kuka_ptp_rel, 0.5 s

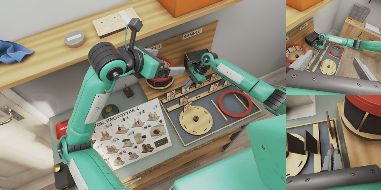R joints 36 26 -34 71 -104 80 -75, 651 -171 84, -2 63 -78, 100 3 0, 3. L joints 61 24 -28 127 -97 89 14, 471 24 554, 20 -81 -56, -95 -30 9, 110. Torso joints 826. Base. Camera 112 181 958, 56 -10 -82, -35 -93 -13

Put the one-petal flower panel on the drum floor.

R: PTP_REL {A1 -3.18, A2 2.84, A3 2.16, A4 9.42, A5 -1.03, A6 0.65, A7 7.59}
R: GRIP(0.1)
L: PTP_REL {A1 0.15, A2 -0.04, A3 0.01, A4 0.07, A5 0.04, A6 0.07, A7 0.17}
